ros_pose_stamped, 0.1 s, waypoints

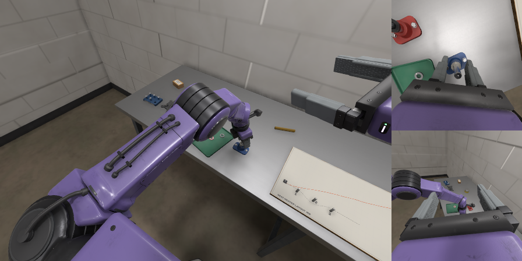R 449 -1 1338, 48 85 -22, 86 -41 30, 94. L 664 120 874, 25 -21 -95, -64 -77 0, 42. Camera 118 42 1497, 57 36 -74, 53 -85 0
right_pose: {position: {x: 0.4491, y: -0.0014, z: 1.3381}, orientation: {x: -0.607, y: -0.493, z: -0.580, w: 0.226}}
right_gripper: {position: 0.0940}
left_pose: {position: {x: 0.6637, y: 0.1205, z: 0.8736}, orientation: {x: 0.928, y: -0.335, z: 0.155, w: 0.057}}
left_gripper: {position: 0.0418}

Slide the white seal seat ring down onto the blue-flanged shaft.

right_pose: {position: {x: 0.4490, y: -0.0011, z: 1.3383}, orientation: {x: -0.607, y: -0.493, z: -0.581, w: 0.226}}
left_pose: {position: {x: 0.6599, y: 0.1236, z: 0.8866}, orientation: {x: 0.928, y: -0.335, z: 0.156, w: 0.057}}
left_gripper: {position: 0.0498}
